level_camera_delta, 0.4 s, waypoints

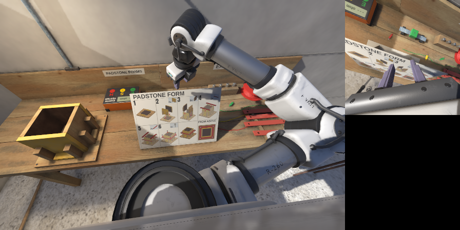R 37 323 409, 0 94 35, 76 -23 61, 41. Base. Camera 647, 0 80 60, 100 0 0

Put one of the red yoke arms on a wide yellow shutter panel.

R653528476497473487500 B500500500
